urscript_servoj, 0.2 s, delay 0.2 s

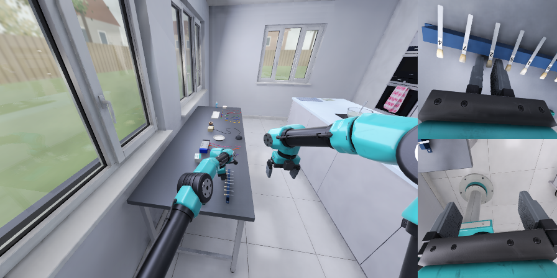R joints -9 21 103 -23 61 21, 575 -282 1079, 0 0 -100, 0 -100 0, 94. L joints -19 81 35 -5 66 -70, 821 -53 814, -1 -26 -97, -100 2 0, 16. Camera 61 5 1528, 87 5 -48, 6 -100 0
servoj([-0.1545, 0.3715, 1.8009, -0.3976, 1.0606, 0.3663]) # right
rq_move(0) # right
servoj([-0.3252, 1.4139, 0.6068, -0.0890, 1.1553, -1.2248]) # left
rq_move(212) # left

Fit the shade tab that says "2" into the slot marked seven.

servoj([-0.3256, 1.4129, 0.6070, -0.0889, 1.1564, -1.2247]) # left
rq_move(255) # left
